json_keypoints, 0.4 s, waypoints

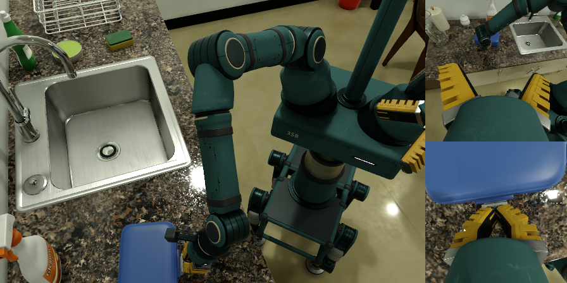R 654 -212 62, 22 -36 -91, -85 -52 0, 0. L 405 68 409, 43 -72 -54, -88 -47 -6, 87. Camera 891 -36 915, -54 -27 -80, -45 89 0
{"right": {"points": [628.2, -168.5, 170.4, 662.8, -206.8, 61.6, 645.8, -217.2, 61.7]}, "left": {"points": [353.0, 154.5, 473.6, 357.5, 42.2, 405.6, 451.5, 92.9, 412.1]}}

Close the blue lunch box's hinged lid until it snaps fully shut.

{"right": {"points": [627.2, -167.6, 167.7, 661.8, -205.9, 58.9, 644.6, -216.3, 59.0]}, "left": {"points": [353.5, 154.3, 473.5, 358.0, 42.0, 405.5, 452.0, 92.8, 412.0]}}
